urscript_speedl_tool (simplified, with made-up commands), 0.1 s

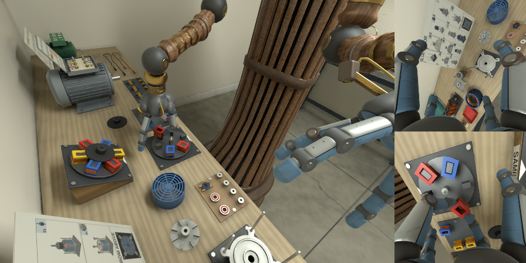R -111 520 574, 0 100 0, -90 0 44, 35, tips 0 -27 178, 116 0 177, 0 28 178, -116 0 177. L 207 235 133, -57 77 -28, -19 20 96, 195, tips 0 110 179, 110 0 179, 0 -110 179, -110 0 179. Base. Camera 590, 6 67 74, 100 -8 0

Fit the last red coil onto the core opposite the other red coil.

right: speedl(in_tool([0.002, 0.002, 0.022, 0.00, 0.00, 0.00]), a=5)
right: rq_move(229)
right: set_thumb([0.000, 0.000, 0.000])
right: set_index([0.000, 0.000, 0.000])
right: set_middle([0.000, 0.000, 0.000])
right: set_ring([0.000, 0.000, 0.000])
left: speedl(in_tool([0.000, 0.000, 0.000, 0.00, 0.00, 0.00]), a=5)
left: rq_move(0)
left: set_thumb([0.000, 0.000, 0.000])
left: set_index([0.000, 0.000, 0.000])
left: set_middle([0.000, 0.000, 0.000])
left: set_ring([0.000, 0.000, 0.000])
set_base([0.000, 0.000, 0.00])
